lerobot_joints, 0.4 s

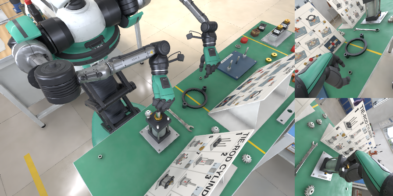R joints 107 4 -100 94 65 -107 92, 464 29 151, -9 -38 -92, 97 -23 -1, 2, tips 16 35 125, 16 57 125, 7 45 63, -10 42 56, -22 41 51. L joints 118 103 -127 112 101 -43 -23, 407 389 44, -6 -12 -99, -89 45 0, 21, tips 15 -21 124, 15 -72 125, 6 -43 73, -10 -40 66, -21 -39 59. Torso joints 235. Base. Camera 756 -223 733, -50 34 -80, 65 76 -8
{"right_j1.pos": 106.7, "right_j2.pos": 3.6, "right_j3.pos": -100.4, "right_j4.pos": 93.7, "right_j5.pos": 65.4, "right_j6.pos": -106.6, "right_j7.pos": 92.2, "right_grip.pos": 2, "right_thumb_x.pos": 15.6, "right_thumb_y.pos": 34.5, "right_thumb_z.pos": 124.6, "right_index_x.pos": 15.9, "right_index_y.pos": 57.3, "right_index_z.pos": 125.4, "right_middle_x.pos": 6.7, "right_middle_y.pos": 44.9, "right_middle_z.pos": 62.9, "right_ring_x.pos": -10.3, "right_ring_y.pos": 41.9, "right_ring_z.pos": 56.1, "right_little_x.pos": -21.7, "right_little_y.pos": 41.2, "right_little_z.pos": 51.0, "left_j1.pos": 117.6, "left_j2.pos": 102.7, "left_j3.pos": -126.6, "left_j4.pos": 112.5, "left_j5.pos": 100.7, "left_j6.pos": -43.0, "left_j7.pos": -23.0, "left_grip.pos": 22, "left_thumb_x.pos": 15.2, "left_thumb_y.pos": -21.3, "left_thumb_z.pos": 124.1, "left_index_x.pos": 14.8, "left_index_y.pos": -72.3, "left_index_z.pos": 124.9, "left_middle_x.pos": 6.1, "left_middle_y.pos": -43.1, "left_middle_z.pos": 73.4, "left_ring_x.pos": -9.8, "left_ring_y.pos": -39.8, "left_ring_z.pos": 65.7, "left_little_x.pos": -21.4, "left_little_y.pos": -38.9, "left_little_z.pos": 59.2, "t1.pos": 234.7, "forward.pos": 0.0, "left.pos": 0.0, "turn_left.pos": 0.0}

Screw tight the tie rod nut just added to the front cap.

{"right_j1.pos": 109.3, "right_j2.pos": 11.9, "right_j3.pos": -102.0, "right_j4.pos": 106.5, "right_j5.pos": 59.4, "right_j6.pos": -93.6, "right_j7.pos": 77.6, "right_grip.pos": 2, "right_thumb_x.pos": 15.8, "right_thumb_y.pos": 33.3, "right_thumb_z.pos": 124.5, "right_index_x.pos": 15.8, "right_index_y.pos": 58.6, "right_index_z.pos": 125.5, "right_middle_x.pos": 6.7, "right_middle_y.pos": 44.3, "right_middle_z.pos": 63.1, "right_ring_x.pos": -10.3, "right_ring_y.pos": 41.9, "right_ring_z.pos": 56.1, "right_little_x.pos": -21.3, "right_little_y.pos": 41.2, "right_little_z.pos": 50.9, "left_j1.pos": 117.6, "left_j2.pos": 102.7, "left_j3.pos": -126.6, "left_j4.pos": 112.6, "left_j5.pos": 100.5, "left_j6.pos": -43.0, "left_j7.pos": -22.9, "left_grip.pos": 22, "left_thumb_x.pos": 15.3, "left_thumb_y.pos": -21.8, "left_thumb_z.pos": 124.1, "left_index_x.pos": 14.7, "left_index_y.pos": -71.8, "left_index_z.pos": 124.8, "left_middle_x.pos": 6.0, "left_middle_y.pos": -43.3, "left_middle_z.pos": 73.0, "left_ring_x.pos": -9.8, "left_ring_y.pos": -39.8, "left_ring_z.pos": 65.8, "left_little_x.pos": -21.0, "left_little_y.pos": -38.9, "left_little_z.pos": 58.9, "t1.pos": 235.1, "forward.pos": -0.1, "left.pos": 0.1, "turn_left.pos": 0.0}
